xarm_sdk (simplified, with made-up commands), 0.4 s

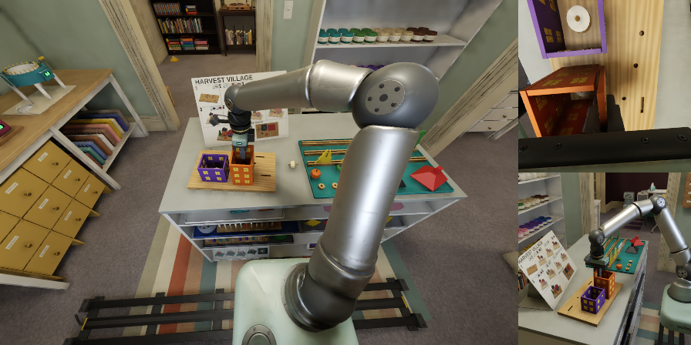R 478 193 112, 0 0 -100, 100 -9 0, 5. Base. Head -2 51. Camera 8 148 589, 62 -2 -78, -3 -100 0
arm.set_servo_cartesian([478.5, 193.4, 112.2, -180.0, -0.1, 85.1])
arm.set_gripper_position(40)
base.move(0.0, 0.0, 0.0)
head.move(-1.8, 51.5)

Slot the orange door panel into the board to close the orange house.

arm.set_servo_cartesian([474.0, 193.5, 109.1, -180.0, -0.1, 85.1])
arm.set_gripper_position(0)
base.move(0.0, -0.2, 0.0)
